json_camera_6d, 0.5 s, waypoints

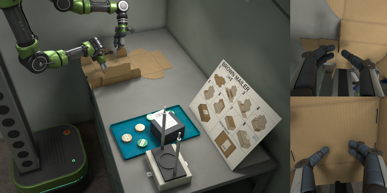R -231 -150 1682, 24 69 68, 38 58 -72, 50, tips 0 -34 145, 12 33 147, -12 33 147. L -167 -311 1768, -25 79 56, 39 61 -69, 15, tips 0 15 143, 12 -17 145, -12 -18 145. Base. Camera 1814, 0 -75 -66
{"right": {"position": [-0.231, -0.150, 1.682], "rotation": [0.893, -0.431, 0.131, 0.384, 0.577, -0.721], "gripper": 0.050, "thumb": [0.000, -0.034, 0.145], "index": [0.012, 0.033, 0.147], "middle": [-0.012, 0.033, 0.147]}, "left": {"position": [-0.167, -0.311, 1.768], "rotation": [0.888, -0.047, 0.457, 0.388, 0.612, -0.690], "gripper": 0.015, "thumb": [0.000, 0.015, 0.143], "index": [0.012, -0.017, 0.145], "middle": [-0.012, -0.018, 0.145]}, "base": [0.000, 0.000, 0.000]}

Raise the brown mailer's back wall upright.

{"right": {"position": [-0.234, -0.140, 1.688], "rotation": [0.891, -0.435, 0.131, 0.390, 0.584, -0.712], "gripper": 0.051, "thumb": [0.000, -0.037, 0.146], "index": [0.012, 0.033, 0.147], "middle": [-0.012, 0.031, 0.149]}, "left": {"position": [-0.164, -0.296, 1.784], "rotation": [0.891, -0.051, 0.452, 0.386, 0.609, -0.692], "gripper": 0.009, "thumb": [0.000, 0.012, 0.145], "index": [0.012, -0.011, 0.147], "middle": [-0.012, -0.014, 0.147]}, "base": [-0.001, 0.000, 0.000]}
